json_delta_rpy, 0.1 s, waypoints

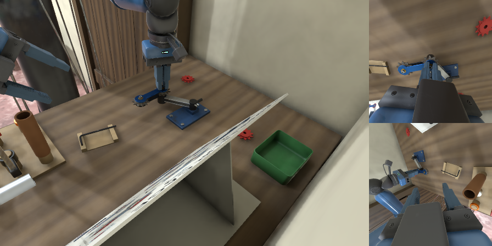R 380 -101 1024, 2 72 -70, 3 -70 -72, 60. L 368 173 902, 0 -1 -100, 38 92 -1, 8. Base. Camera 808 -184 1276, -51 53 -68, 68 73 6

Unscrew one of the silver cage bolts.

{"right": {"position": {"x": 0.4, "y": 0.1, "z": -0.1}, "rotation": {"roll": -0.4, "pitch": -0.3, "yaw": 0.2}}, "left": {"position": {"x": -0.5, "y": 0.7, "z": -0.7}, "rotation": {"roll": 0.3, "pitch": 0.0, "yaw": -42.9}, "grip": 0.32}, "base": {"forward": -0.1, "left": 0.5, "turn_left": 0.0}}
